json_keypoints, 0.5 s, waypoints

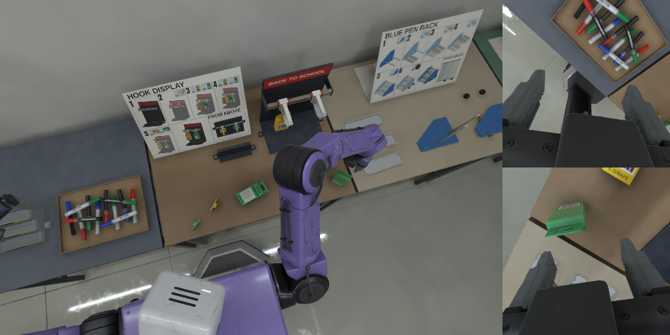R 368 -547 974, 0 0 -100, 70 71 0, 78. L 402 439 1181, 0 0 -100, 57 -82 0, 94. Base. Camera 154 -134 1919, 29 -8 -95, -27 -96 0
{"right": {"points": [367.6, -547.6, 1094.1, 333.4, -582.4, 974.0, 402.6, -512.5, 974.3]}, "left": {"points": [402.0, 439.1, 1300.9, 435.1, 392.3, 1181.0, 369.6, 485.7, 1180.7]}, "base": [0.0, 0.0, 0.000]}

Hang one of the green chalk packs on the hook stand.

{"right": {"points": [340.0, -551.2, 1064.8, 305.5, -586.0, 944.7, 374.6, -516.1, 944.8]}, "left": {"points": [402.4, 439.1, 1300.8, 435.5, 392.2, 1181.0, 370.1, 485.5, 1180.6]}, "base": [0.1, 0.0, 0.000]}
